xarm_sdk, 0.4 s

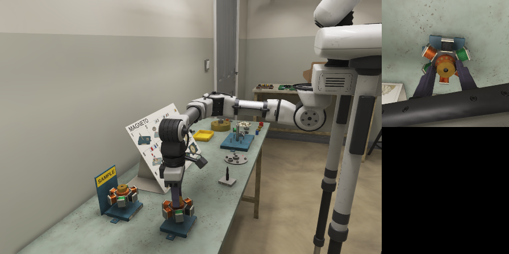R 604 399 102, -1 -1 -100, -30 95 0, 40. Base. Camera 295 989 551, 37 -87 -31, -92 -38 -4
arm.set_servo_cartesian([603.5, 398.5, 101.6, -179.8, -0.4, -162.5])
arm.set_gripper_position(311)
base.move(0.0, 0.0, 0.0)

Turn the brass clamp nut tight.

arm.set_servo_cartesian([603.6, 398.5, 101.6, -179.8, -0.4, -162.5])
arm.set_gripper_position(2)
